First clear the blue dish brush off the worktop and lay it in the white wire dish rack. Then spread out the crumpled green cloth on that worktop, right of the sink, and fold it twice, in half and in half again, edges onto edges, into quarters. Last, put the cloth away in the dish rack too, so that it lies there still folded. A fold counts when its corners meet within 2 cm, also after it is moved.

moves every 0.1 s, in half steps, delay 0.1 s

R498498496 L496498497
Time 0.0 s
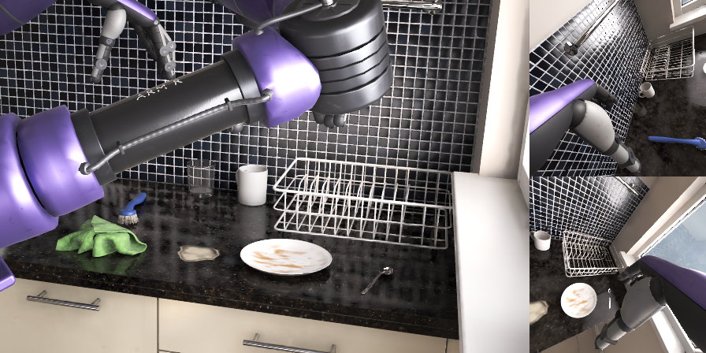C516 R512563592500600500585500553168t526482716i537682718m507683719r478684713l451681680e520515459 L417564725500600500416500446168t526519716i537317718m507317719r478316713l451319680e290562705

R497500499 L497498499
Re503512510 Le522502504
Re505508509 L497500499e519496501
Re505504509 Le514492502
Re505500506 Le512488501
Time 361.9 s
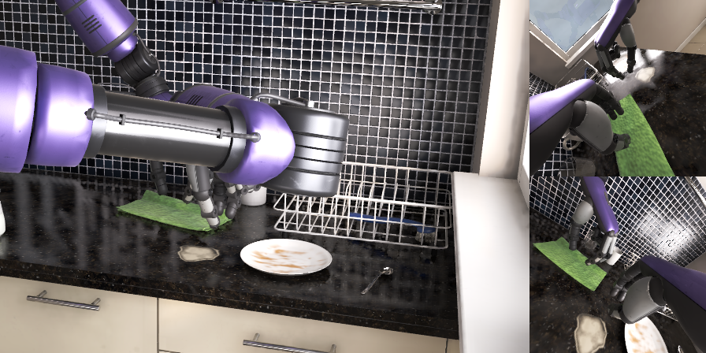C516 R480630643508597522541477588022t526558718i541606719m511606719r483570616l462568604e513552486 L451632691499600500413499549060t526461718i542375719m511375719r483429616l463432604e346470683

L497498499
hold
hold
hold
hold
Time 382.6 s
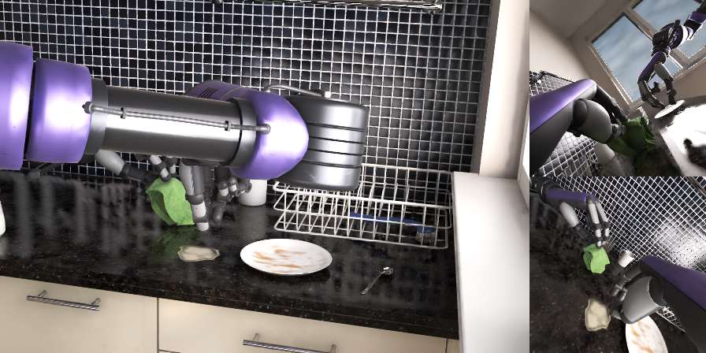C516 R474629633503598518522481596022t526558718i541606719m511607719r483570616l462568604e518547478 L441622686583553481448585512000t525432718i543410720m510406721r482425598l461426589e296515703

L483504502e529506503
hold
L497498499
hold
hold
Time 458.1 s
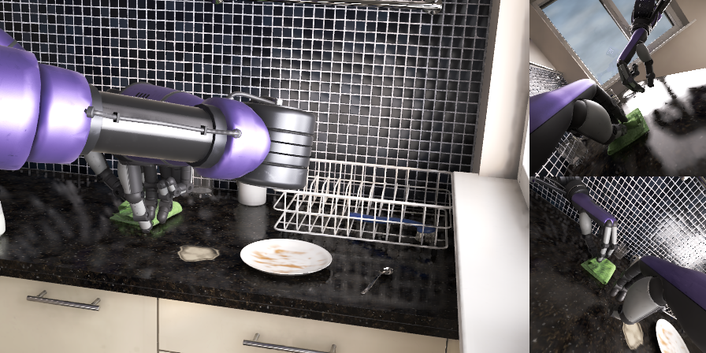C516 R441633642505598517530482594023t526557718i541606719m511606719r483571615l463569605e503554502 L423635692551582474427557536000t527434717i542409720m512409720r482425598l461426589e287507701

L501474493495500491500
L503474492495500491500
L504476491497500490500
L503482492495500491500
L499490494496500493500
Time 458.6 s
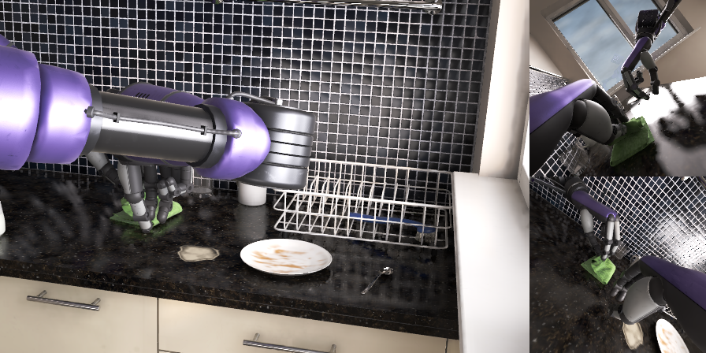C516 R441633642505598517530482594023t526557718i541606719m511606719r483571615l463569605e503554502 L425629690558576471432565534000t527434717i542409720m512409720r482425598l461426589e283510701

L495502496
L492512497501500502500
L491516500503500505500
L494516501506500511500
L494516501506500512500
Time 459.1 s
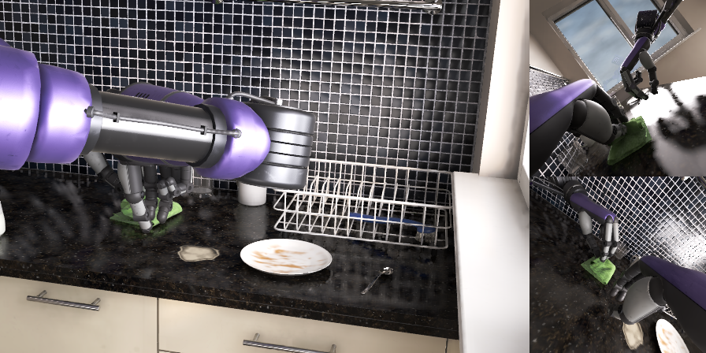C516 R441633642505598517530482594023t526557718i541606719m511606719r483571615l463569605e503554502 L425633690556578472430563535000t527434717i542409720m512409720r482425598l461426589e285510701

L496512500506500512500
L494510501506500511500
L496504500
hold
L496496500
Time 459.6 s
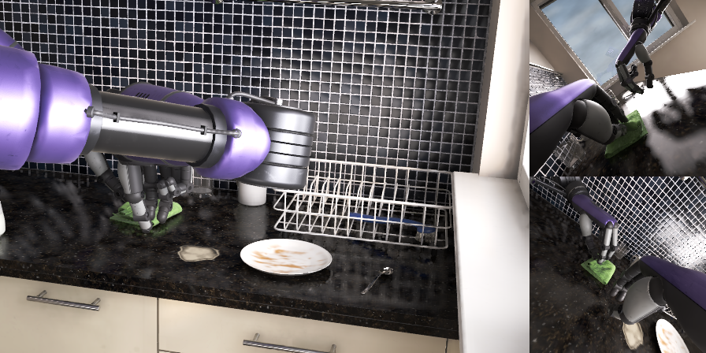C516 R441633642505598517530482594023t526557718i541606719m511606719r483571615l463569605e503554502 L424637690550583475426556537000t527434717i542409720m512409720r482425598l461426589e288507701

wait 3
L496496500
hold
L496496500
hold
hold
L497496499505500509500t502479493i497512496m498511494r500499500
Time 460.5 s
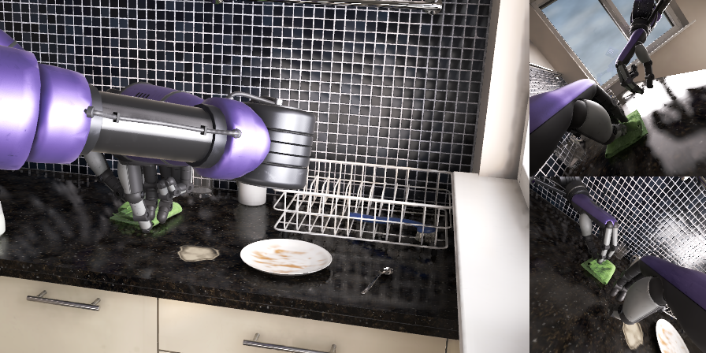C516 R441633642505598517530482594023t526557718i541606719m511606719r483571615l463569605e503554502 L424636690550583475426557537000t527434717i542409720m512409720r482425598l461426589e287507701

L499496498509500518500t501489496i498503498m499502496r500501503l502503504
L501492497512500523500t500502499i499490500m500491499r500503510l503506507
L501494497512500523500t500508500i499485501m500485500r500504515l502504513
L499496498512500523500t500511501i500487499m500486500
L499498498511502521500i500491499r500501508l500500506
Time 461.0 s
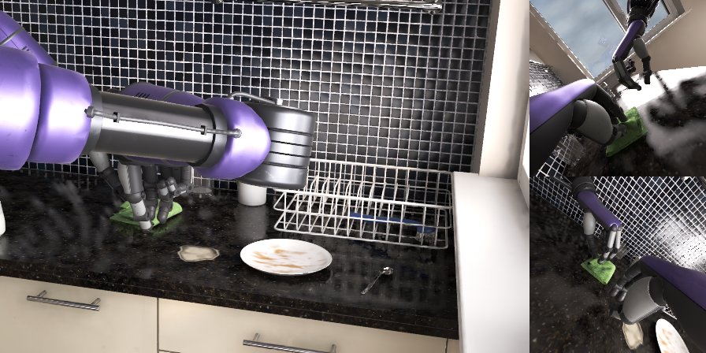C516 R441633642505598517530482594023t526557718i541606719m511606719r483571615l463569605e503554502 L424637690536591482418541540014t527438717i541398720m511398719r483429610l463432600e297492698

L500494500509502513500t500503500i500497499m500498500l500500503
L497496499504500507500t500499500
Lt500498500i500499500m500499500
L496498500t500495500i500501500m500500499r500500499l501500499
Lt500492498i500502499m500502499r500500495l501499495
